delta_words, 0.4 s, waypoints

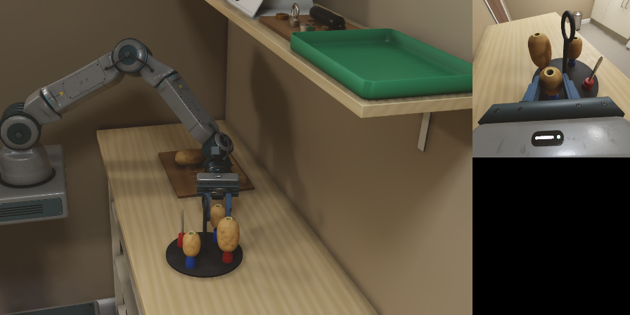R -18 792 1331, 4 45 -89, -100 0 -4, 41. Camera 875, 2 43 90, 100 -4 0

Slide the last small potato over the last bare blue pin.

R down 12 tipaway 0 close 6
